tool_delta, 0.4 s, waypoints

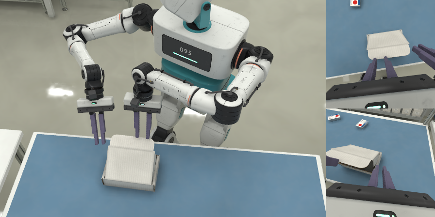R -244 1147 712, 7 76 -64, -100 7 -3, 14. L -81 1111 719, -4 95 -31, -99 0 13, 28. Base. Camera 1270, 0 80 60, 100 1 0

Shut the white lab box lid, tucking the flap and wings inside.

R560501507530490487540 L490500511500500500501 B500500500
